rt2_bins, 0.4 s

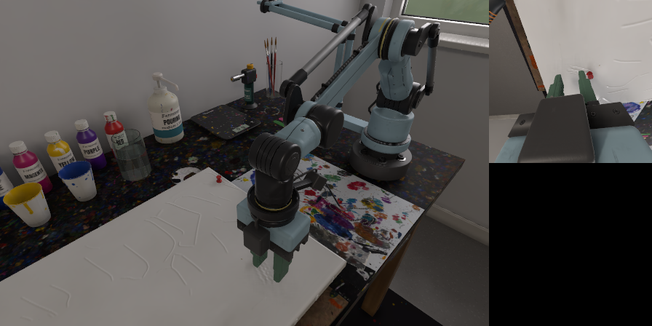R 522 58 101, 0 0 -100, 10 -100 0, 32. Camera 741 245 517, -54 -60 -59, -73 68 -3

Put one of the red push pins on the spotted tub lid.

0 125 120 128 128 128 130 169
